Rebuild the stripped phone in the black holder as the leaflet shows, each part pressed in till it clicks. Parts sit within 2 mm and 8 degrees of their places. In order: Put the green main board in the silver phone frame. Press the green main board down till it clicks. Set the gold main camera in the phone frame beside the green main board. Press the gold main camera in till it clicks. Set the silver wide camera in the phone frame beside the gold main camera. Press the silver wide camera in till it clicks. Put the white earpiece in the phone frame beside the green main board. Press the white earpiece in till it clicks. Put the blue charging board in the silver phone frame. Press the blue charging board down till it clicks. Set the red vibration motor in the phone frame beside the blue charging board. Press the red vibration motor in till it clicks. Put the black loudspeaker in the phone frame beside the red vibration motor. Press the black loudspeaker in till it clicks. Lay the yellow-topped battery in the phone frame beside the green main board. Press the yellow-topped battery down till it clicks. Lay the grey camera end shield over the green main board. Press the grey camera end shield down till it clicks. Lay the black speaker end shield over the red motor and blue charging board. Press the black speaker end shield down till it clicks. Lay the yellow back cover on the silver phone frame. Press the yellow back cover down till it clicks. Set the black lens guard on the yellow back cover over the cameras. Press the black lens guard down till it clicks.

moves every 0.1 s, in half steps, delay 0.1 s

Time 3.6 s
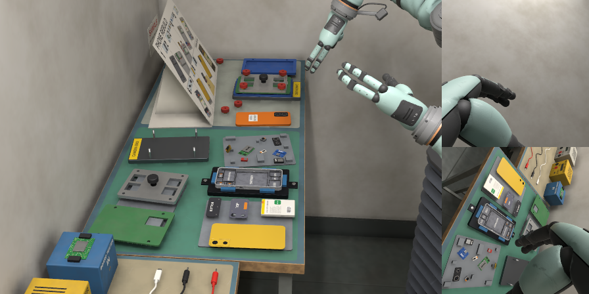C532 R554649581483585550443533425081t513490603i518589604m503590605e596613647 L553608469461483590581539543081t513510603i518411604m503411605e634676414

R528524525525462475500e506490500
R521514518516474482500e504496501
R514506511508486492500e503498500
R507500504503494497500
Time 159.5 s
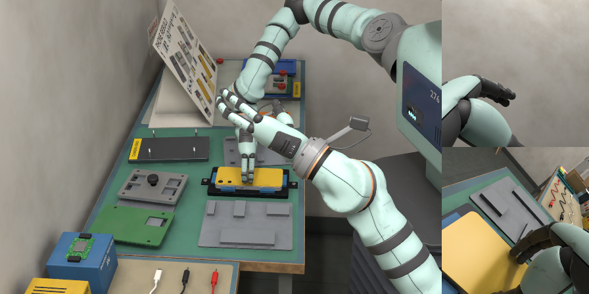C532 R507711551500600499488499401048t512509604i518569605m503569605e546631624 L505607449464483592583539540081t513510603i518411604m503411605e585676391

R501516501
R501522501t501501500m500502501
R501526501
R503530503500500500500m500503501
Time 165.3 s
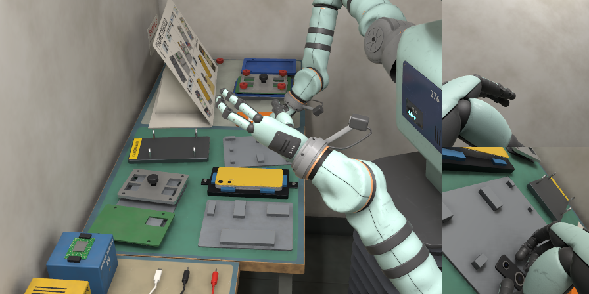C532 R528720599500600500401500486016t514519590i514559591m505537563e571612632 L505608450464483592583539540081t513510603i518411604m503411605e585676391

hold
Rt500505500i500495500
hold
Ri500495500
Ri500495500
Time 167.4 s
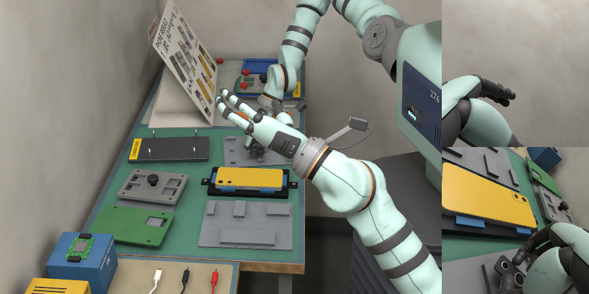C532 R512713576501600500424500435008t515524591i515552592m505537555e565616632 L505608450464483592583539540081t513510603i518411604m503411605e585676391

R450492422501446501500e428532470
R450490422501444501500e431538468
R450490422500444500500e431544462
R453490422499446501500e432546455
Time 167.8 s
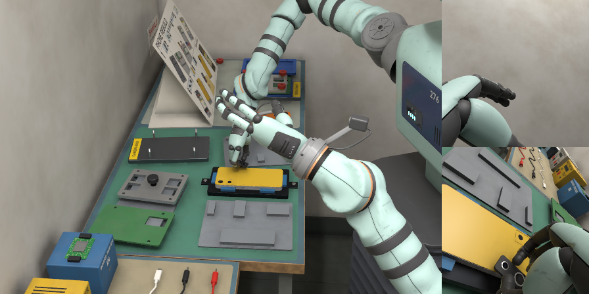C532 R500711559500600501457501410008t515524591i515552592m505537555e550624626 L505607449464483592583539540081t513510603i518411604m503411605e584676391

R462492434499454501500e442544456
R473490453499468501500e459530465
R487494473499482501500e476518479
R496494490
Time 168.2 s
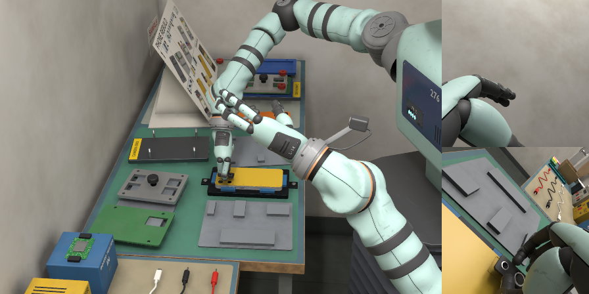C532 R492710546500600500486500401008t515524591i515552592m505537555e538632617 L505608449464483592583539540081t513510603i518411604m503411605e585676391

hold
R503496500500500500500
hold
hold
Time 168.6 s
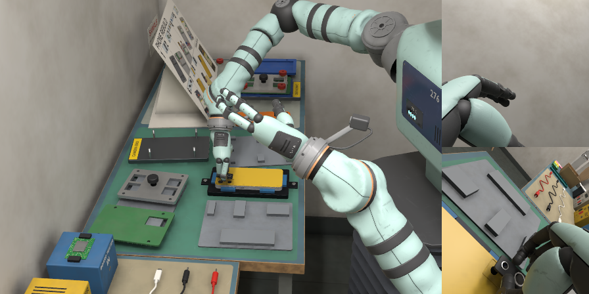C532 R492710546500600500488500401008t515524591i515552592m505537555e537633616 L505607450464483592583539540081t513510603i518411604m503411605e585676391

R501504501500500494500
R501510501499498490500
R501512501499496490500
R501512499500498492500
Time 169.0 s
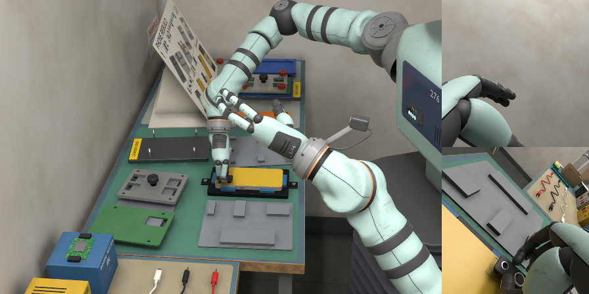C532 R492712546505600499488500401008t515524591i515552592m505537555e536635616 L505608449464483592583539540081t513510603i518411604m503411605e585676391

R501508499
R503506500
R503502500
hold
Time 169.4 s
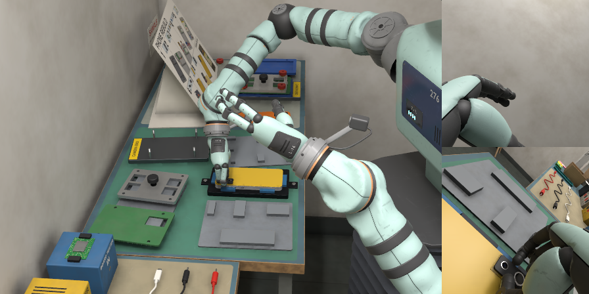C532 R492714546508600499489500401008t515524591i515552592m505537555e535637614 L505608450464483592583539540081t513510603i518411604m503411605e585676391

hold
Rt499502499m500501499
Rt499501500i500499500m500500499
Rt500499500i500501500m500499500
Rt500498500i500502500m500499501
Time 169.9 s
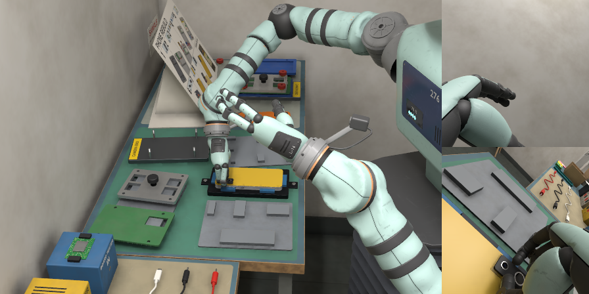C532 R492714546508600499489500401008t515524591i515552592m505537554e535637614 L505608449464483592583539540081t513510603i518411604m503411605e585676391

Rt500497500i500503500
Rt500498500i499504500m500500501
Rt499500500m500500504
Rt500501500m500500505
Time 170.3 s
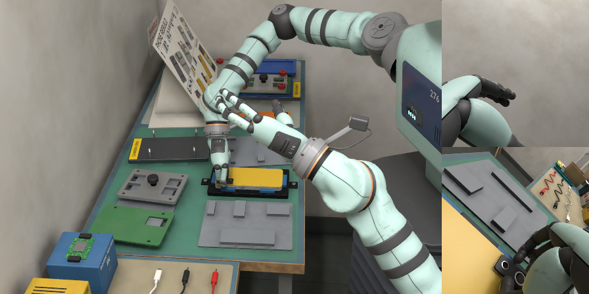C532 R492714546508600499489500401012t515521591i514556592m505536556e535637614 L505608450464483592583539540081t513510603i518411604m503411605e585676391

Rt500501500m500500505
R501486499
R500474500m500501502
R497468500
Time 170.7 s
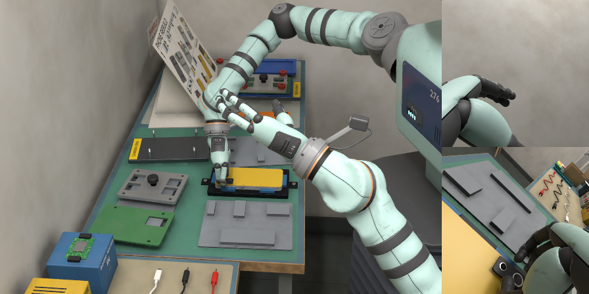C532 R492713546508600499489500401012t515522591i514557592m505536561e535636615 L505608450464483592583539540081t513510603i518411604m503411605e585676391

R494468500
R497478500
hold
hold
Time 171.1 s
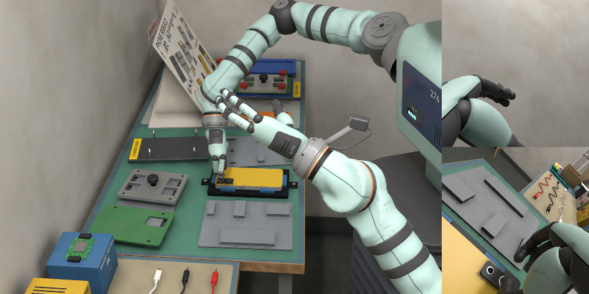C532 R491708546508600499489500401012t515522591i514557592m505537562e535634615 L505608450464483592583539540081t513510603i518411604m503411605e585676391

hold
Rt503502501i500502501m500500501
Rt521512502i500514507m499499513
Rt536527495i502542504m498524538
Rt536541484i507555491m498568537
Rt519548474i506542486m499585511
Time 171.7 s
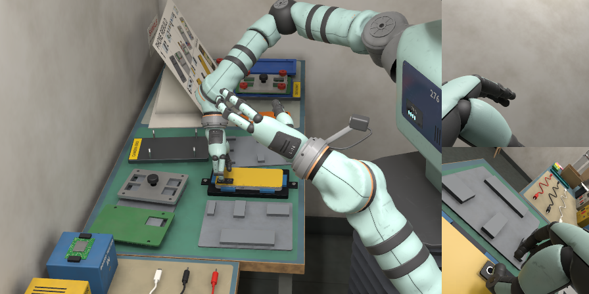C532 R491708546508600499489500401011t535533593i514575600m504538580e535634615 L505608450464483592583539540081t513510603i518411604m503411605e585676391

Rt497542473i506520488m500564488
Rt490525483i503508493
Rt492510493i501500500m500507494
Rt498495504i495482514m500483510
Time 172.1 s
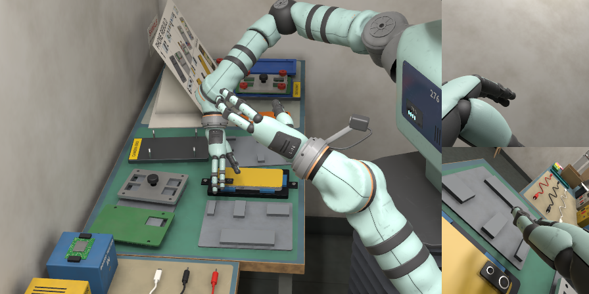C532 R491708546508600499489500401024t552583564i521617585m503622592e535634615 L505608450464483592583539540081t513510603i518411604m503411605e585676391

Rt495482511i492455523m500443512
Rt485470510i493437518m501420485
Rt475463501i498442505m502437462
Rt476469495i501464498m502471462
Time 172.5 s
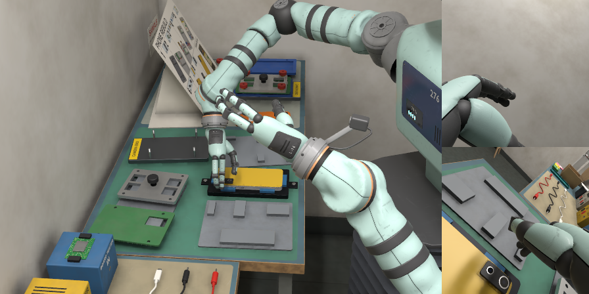C532 R491708546508600499489500401000t539564574i513566608m504551593e535634615 L505608450464483592583539540081t513510603i518411604m503411605e585676391

Rt485481495i501485497
Rt492490498i501497499m500499493
Rt496497498i500498499
R504500501501500504500t498499499
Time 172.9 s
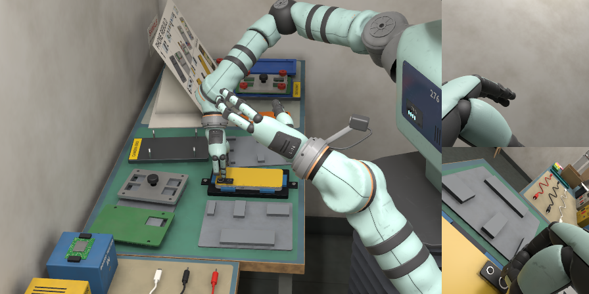C532 R491708546508600499489500401000t521539570i514542605m505537563e535634615 L505608450464483592583539540081t513510603i518411604m503411605e585676391

R507506504501500513500t499499499i500501500
R508510503501500513500t499500499i500501500
R507512501501500507500i500501500
R503514500500500503500t499501499i500501500
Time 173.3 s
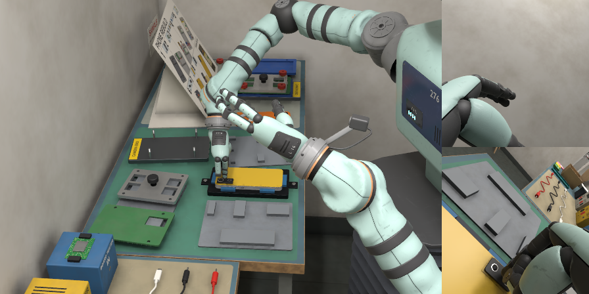C532 R491710547501600500489500401000t519536569i515539604m505537562e537634616 L505608450464483592583539540081t513510603i518411604m503411605e585676391

R501514499t499501499i500501500
R501520501t499501499i499503501
R503526503i499506502
R503528506
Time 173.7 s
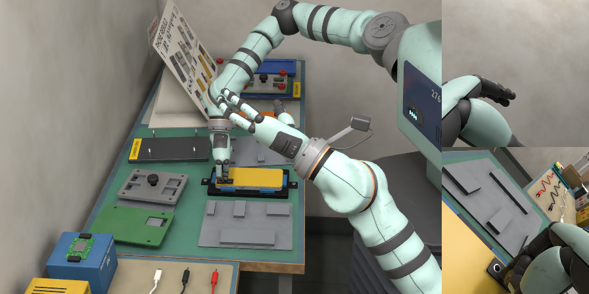C532 R491711546500600500489500401000t518536568i515535603m505537562e536635616 L505607449464482592583539540081t513510603i518411604m503411605e585676391

Ri498508503
R503522506i498509503
R504512507i498510503
R503498508i498511504
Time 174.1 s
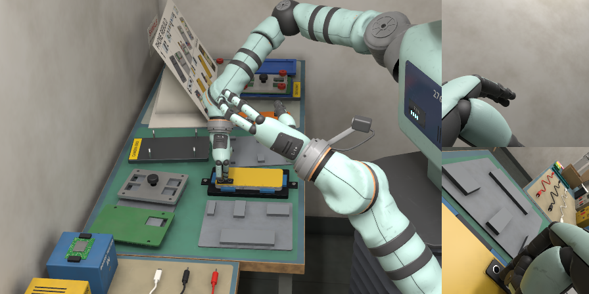C532 R491711545500600500489500401000t518536568i516534602m505537562e536635616 L505608449464482591583539540081t513510603i518411604m503411605e585676391

R500484506i498511503e501488501
R497474503e500484500
R497470500i500502500e500484500
R499478499i500499500
